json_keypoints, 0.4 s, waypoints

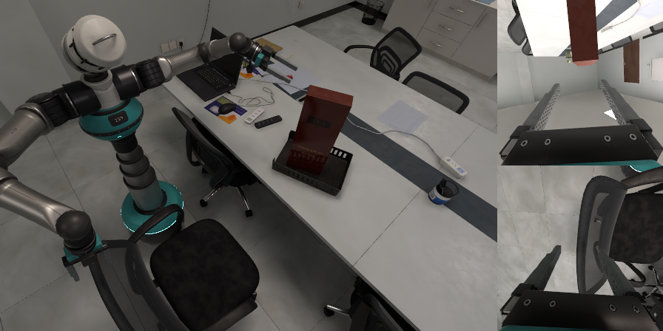R 488 -306 977, 3 -20 -98, 7 98 -20, 75. L 395 572 1251, 85 44 -28, -46 89 0, 80. Camera 938 -157 1811, -43 44 -79, 65 76 7
{"right": {"points": [485.3, -281.1, 1094.6, 485.3, -351.9, 986.7, 491.5, -259.3, 967.6]}, "left": {"points": [292.8, 518.7, 1284.7, 372.0, 616.2, 1251.3, 418.1, 527.5, 1251.2]}}

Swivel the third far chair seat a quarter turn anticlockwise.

{"right": {"points": [465.4, -281.5, 1139.1, 465.0, -352.1, 1031.1, 471.3, -259.6, 1012.1]}, "left": {"points": [292.8, 518.5, 1284.7, 372.0, 616.0, 1251.2, 418.1, 527.3, 1251.1]}}
